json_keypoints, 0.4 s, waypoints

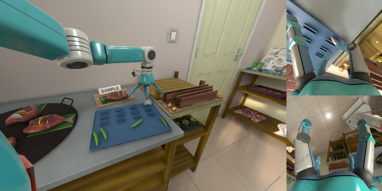R 302 -380 423, 0 0 -100, 0 100 0, 126, tips 0 -73 123, 72 0 123, 0 72 123, -72 0 123. L 557 381 65, -1 0 -100, 66 75 0, 19, tips 0 16 124, 93 0 112, 0 -16 123, -93 0 111. Base. Head 40 27. Camera 147 58 332, 68 57 -45, 64 -77 0
{"right": {"points": [302.1, -379.6, 542.9, 302.0, -452.7, 422.9, 302.0, -306.6, 422.9], "thumb": [0.0, -72.6, 123.2], "index": [72.4, 0.0, 123.3], "middle": [0.0, 72.4, 123.3], "ring": [-72.4, 0.0, 123.3]}, "left": {"points": [557.8, 380.7, 184.7, 569.7, 395.5, 64.7, 544.2, 366.5, 64.8], "thumb": [0.0, 15.8, 123.6], "index": [92.9, 0.0, 111.6], "middle": [0.0, -16.2, 122.9], "ring": [-93.1, 0.0, 111.3]}, "base": [0.0, 0.0, 0.000], "head": [0.698, 0.471]}

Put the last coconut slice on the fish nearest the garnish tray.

{"right": {"points": [301.5, -379.2, 543.2, 301.4, -452.2, 423.2, 301.4, -306.1, 423.2], "index": [72.3, 0.0, 123.3]}, "left": {"points": [560.0, 379.7, 177.3, 571.9, 394.8, 57.3, 547.6, 365.5, 57.3], "index": [94.7, 0.0, 109.6], "middle": [0.0, -15.7, 122.5], "ring": [-96.3, 0.0, 108.1]}, "base": [0.0, 0.1, 0.000]}
